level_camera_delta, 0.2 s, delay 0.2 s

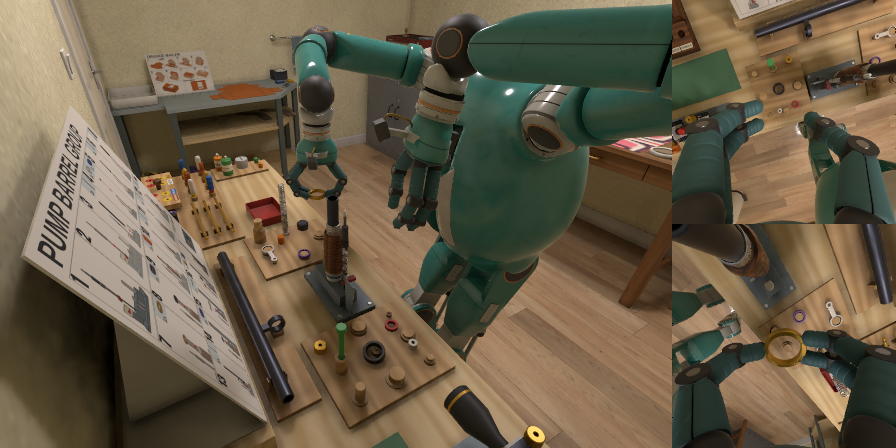R -49 404 749, -3 100 0, -100 -3 3, 35, tips 0 -26 129, 12 25 130, -12 25 130. L 96 284 482, -25 97 -4, -15 1 99, 45, tips 0 31 146, 12 -31 146, -12 -31 147. Base. Camera 617, -1 54 84, 100 1 0

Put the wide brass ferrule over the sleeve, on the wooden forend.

R522434436500500500485t500510496i500492497m500490497 L500500500500500500499t500500500i500500500m500500500 B500500500
